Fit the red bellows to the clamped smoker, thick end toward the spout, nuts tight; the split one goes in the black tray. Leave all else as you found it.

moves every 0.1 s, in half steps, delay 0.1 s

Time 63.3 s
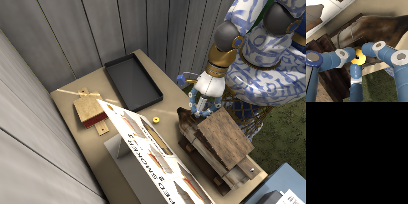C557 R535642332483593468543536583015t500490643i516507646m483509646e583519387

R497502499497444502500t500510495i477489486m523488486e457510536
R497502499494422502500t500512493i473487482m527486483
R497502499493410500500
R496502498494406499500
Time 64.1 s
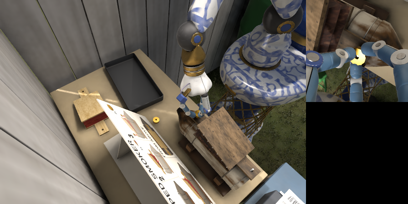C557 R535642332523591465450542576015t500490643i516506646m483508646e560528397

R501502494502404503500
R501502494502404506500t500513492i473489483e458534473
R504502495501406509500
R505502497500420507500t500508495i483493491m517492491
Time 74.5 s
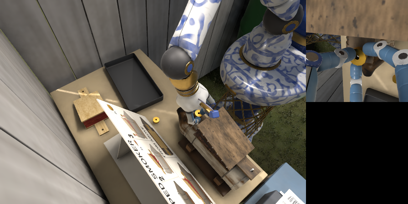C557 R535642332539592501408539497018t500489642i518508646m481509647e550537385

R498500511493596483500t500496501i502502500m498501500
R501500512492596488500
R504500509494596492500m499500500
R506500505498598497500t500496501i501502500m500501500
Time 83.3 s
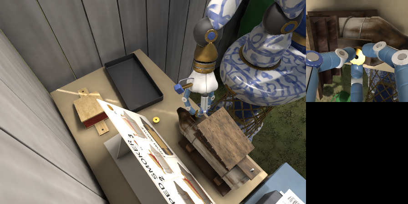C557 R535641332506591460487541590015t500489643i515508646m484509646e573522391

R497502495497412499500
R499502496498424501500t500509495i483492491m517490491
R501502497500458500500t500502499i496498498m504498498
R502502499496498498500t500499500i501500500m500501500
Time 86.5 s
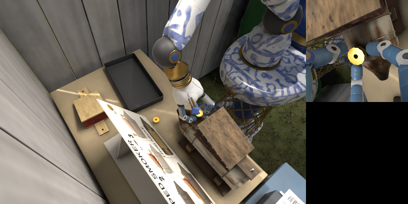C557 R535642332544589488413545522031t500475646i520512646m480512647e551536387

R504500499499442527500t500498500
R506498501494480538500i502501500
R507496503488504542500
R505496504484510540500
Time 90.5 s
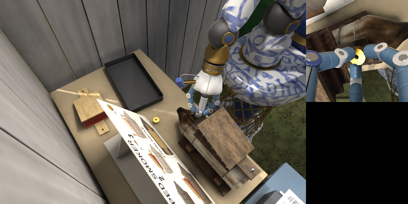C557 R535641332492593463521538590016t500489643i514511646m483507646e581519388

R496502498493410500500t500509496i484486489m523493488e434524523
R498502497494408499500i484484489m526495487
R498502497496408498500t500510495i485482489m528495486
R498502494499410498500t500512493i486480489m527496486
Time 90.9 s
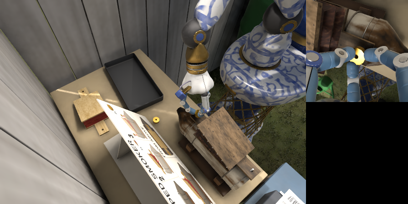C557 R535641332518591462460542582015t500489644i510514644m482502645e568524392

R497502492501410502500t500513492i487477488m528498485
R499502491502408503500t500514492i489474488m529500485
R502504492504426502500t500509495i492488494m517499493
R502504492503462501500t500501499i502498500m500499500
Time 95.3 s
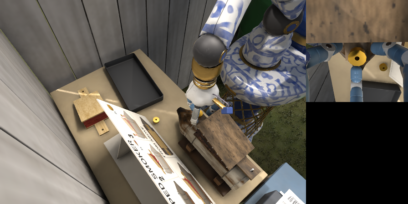C557 R535642332507600493401506490043t500468648i524516646m475513647e567525385

Rt500505499i499499500
hold
Ri500499500
hold
R501500502
Rt500505500i496497500m505498500
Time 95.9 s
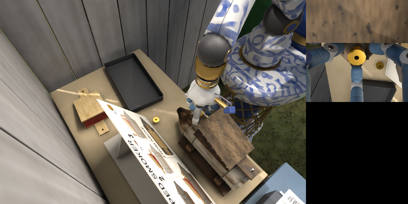C557 R535642332505600493401504488039t500472647i524514647m476514647e569525385

Rt500510500i491495500m510495500
Rt500512500i490494500m511494500
Rt500503499i496498498m504497498
Rt500506497i491495495m509495495
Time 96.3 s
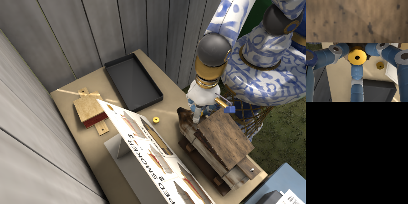C557 R535642332505600494401504488024t500481647i517510647m483510647e569524385

Rt500510495i486492492m514492492
R500496500t500511495i486492493
R500488500m514492493
R500480500t500511495i486491492m515492492
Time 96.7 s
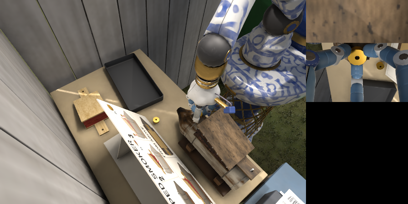C557 R535642332505600494401504488020t500482646i516509646m484509646e569525385

R500470500i485491492
R501468502i487492493m516492491
R502474499i493496497m508495496
R499482498t500504499m507496497
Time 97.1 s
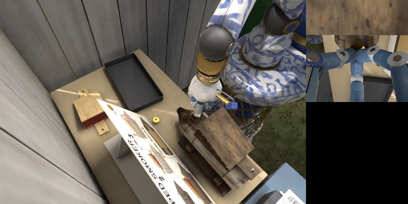C557 R535637332505600493401504488000t500491642i506503641m494504641e572523386

R500492500t500494505i507505506m494504506
Rt500496503i503502503m498502503
Rt500495503i506504504m494504504
hold
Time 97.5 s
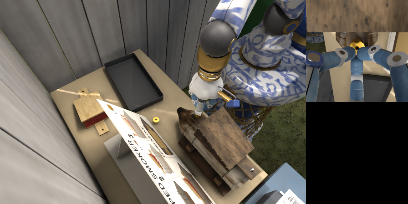C557 R535634332505600493401504488006t500488645i509505645m491505645e574522386

Ri503502502
Rt500497501i503502501m497502501
R498500501498512489500t500492500i507505500m493504500
R496500501496528476500t500491500i508505500m492505500
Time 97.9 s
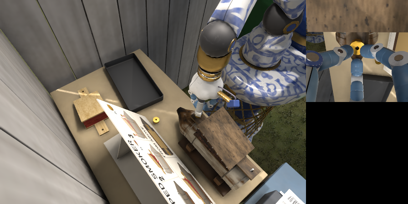C557 R535634332505600494401504488013t500485646i513507646m487507647e574522386

R494500502499546460500t500493500i507504500
R492500503501560444500
R493502504497574449500
R496504505494584466500
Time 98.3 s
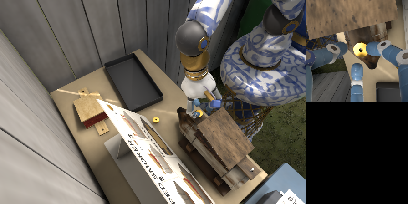C557 R535634332530595487407532520031t500476646i520512646m480512647e563527387

R502504506493590478500
R503504508492592484500
R504506507498594494500
R507508503507596503500
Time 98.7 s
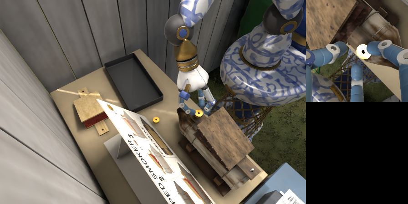C557 R535635332531587461447550569032t500476647i521512646m479512647e565526393

R508510502514596503500
R507512503517596500500
R506512501517588500500
R506510498514576500500t500502500i499499500m502499500
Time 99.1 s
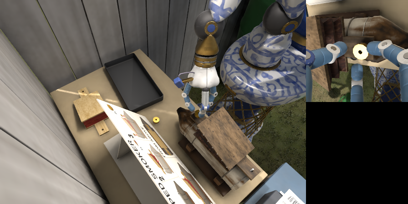C557 R535637333499591458509542590032t500476647i521512646m479512647e580519391

R503512493508550502500t500505500i496498500m504497500
R500518493504522502500m504497500
R498514497t500505500i496498500m504497500
Rt500505500i496498500m502499500
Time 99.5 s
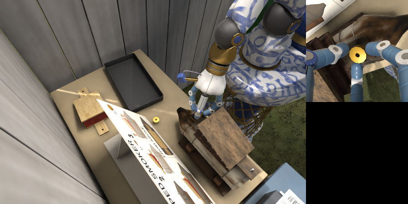C557 R535641332483593468543536583025t500480647i518510647m482510647e584519386

Rt500505500i496498500m501500500
R499500498500496500500t500505498i493496497m509495496
R498502501498470501500t500512493i484491490m518490490
R498502501496438501500t500518489i476485483m527485483
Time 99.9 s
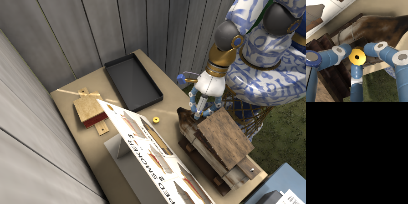C557 R535641332484593468542536583022t500483647i517510647m482510647e584519386

R496502501494416502500t500520488i475485482m528486482e442516535
R496502498493406500500t500517490m528488482
R495502496493402497500t500514493i479482485
R498502497496400498500t500513493m530494483
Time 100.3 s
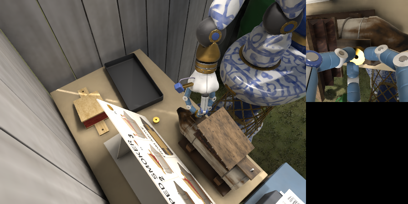C557 R535641332504592460491540591015t500489643i512513645m481502646e573522392

R501502497497400499500i484478487m531497483
R499502496500400500500i487476487
R500502493503402501500i489473487m528501485
R500504490502402503500t500515491i491471487m524507490e450538473
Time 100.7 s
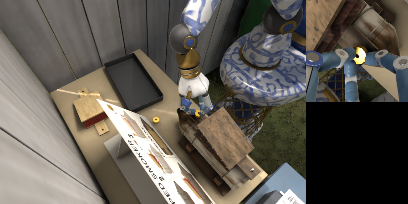C557 R535641333531591472432542560013t500489643i506517643m486495642e559529392

R500504490502400506500t500512493i488478489m521501489e460534469
R500504490501400509500e474526465
R500504490501424509500t500509495i492481491m515500492e485516471
R498502494499464506500t500498500i504486498m504506499
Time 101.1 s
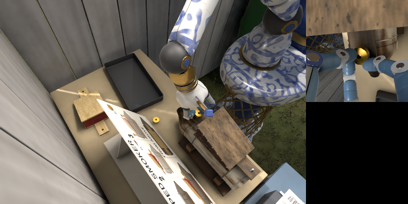C557 R535641332538592501408538498012t500491642i496519640m490492640e551536386

R498502497t500486505i519494505m491513505
R498502497499498503500t500482506i526498507m485517507
R503502498496504512500t500484505i529500508m485519507
R508502497491512530500t500489502i528500506m486516505
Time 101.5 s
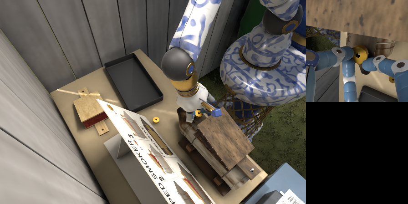C557 R534641332536593506408537484020t500482645i502518641m484498642e550537384

R507496503488516539500t500497500i517497502m497511502
R505496504485516539500i504496500m501505500
R502498503489514530500i497497500m504501500
R501498502493506514500i494499499
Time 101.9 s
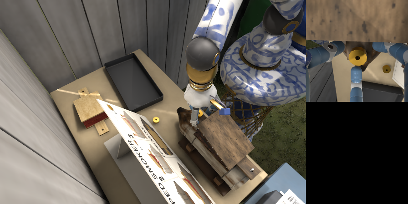C557 R535642332512599496401512492045t500472647i529515647m474515647e563527386

hold
R500500500500500500500
hold
hold
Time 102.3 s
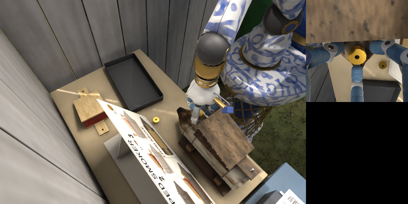C557 R535642332505600493400505494039t500472646i524514646m476514647e567525387

hold
R499502498t500502500i498499500m503498499
Rt500508500i494496500m508495499
Rt500512500i491494500m510494500
Ri491494500m506497500
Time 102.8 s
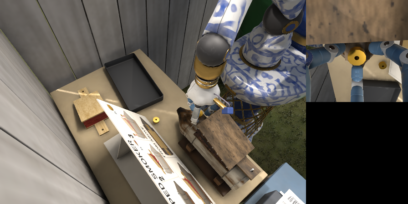C557 R535642332505600493400505494034t500475647i522513646m479512646e567525387

Rt500504498i494496497m506496497
Rt500508495i489494493m514492492
Rt500513492i484491489m519489488
R500498500500492500500i485492491m517490489
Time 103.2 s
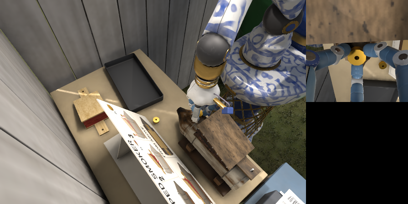C557 R535642332505600493400505494021t500481646i516509646m484509646e567525387

R500494500498484501500t500512494i486492492m517490490
R500490500498482501500
R501484502499484503500t500514493i484490490m520490488
R501476502499488503500t500516492i482488489m522488486
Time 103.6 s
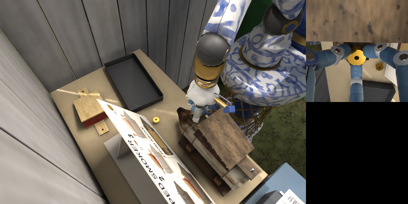C557 R535642332506600493401505485020t500482645i515509645m484509646e567525387

R500476500500492500500t500511494i486492492m516490490
R500474500
R500476500
R500484500
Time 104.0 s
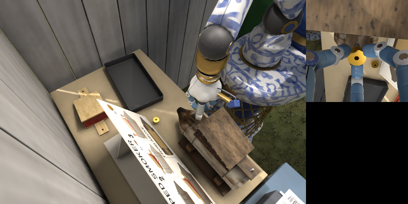C557 R535636332505600493402504479020t500482645i515508645m485509645e570523389

hold
R500500500
hold
R499500503500498500500
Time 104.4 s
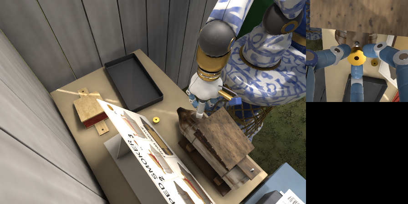C557 R535634332505600493402504479020t500482645i515508645m485509645e571523389

R496506512500494500500
R492514527500488500500
R488524549501474502500
R482534570501460502500
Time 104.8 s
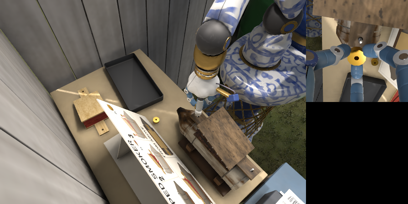C557 R534637336506600493404504471020t500482645i515508645m485509645e570523390

R478542585502442503500t500513494i485492492m517489490e475510539
R475548595502426503500t500515493i482491490m519488488
R476558593503416501500t500517491i480489488m521487486
R479566587503414501500t500518491i479489487m523486485
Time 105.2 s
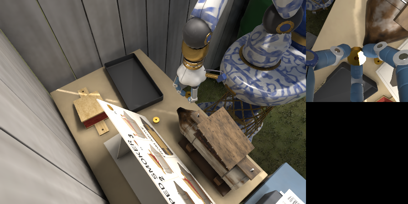C557 R529647355506600497428502430019t500482645i515508645m485508645e565525398

R482580573503418501500
R484588559503426501500
R490586536503442501500
R495574518503460501500
